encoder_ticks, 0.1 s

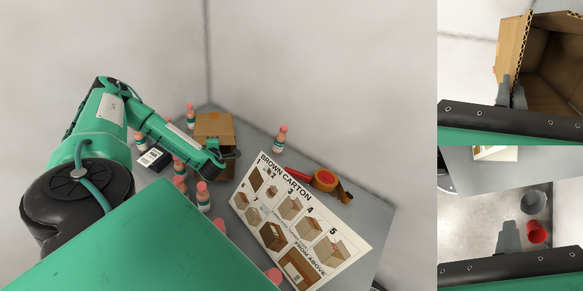R joints 74 57 -67 122 87 -102 -26, 482 -259 380, 1 0 -100, 100 -1 1, 0. L joints 74 67 -120 124 -6 -97 37, 509 470 240, 68 66 -33, -23 -23 -94, 3. Torso joints 768. Base. Head 44 46. Camera 114 57 800, 50 48 -72, 69 -72 0
2884,2693,1291,3441,3038,883,1751,0,2895,2815,684,3454,1983,940,2473,3,768,0,0,2048,2548,2567

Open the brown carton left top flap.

2885,2693,1291,3441,3038,883,1751,0,2954,2865,714,3479,2069,1005,2407,0,768,0,0,2048,2546,2568
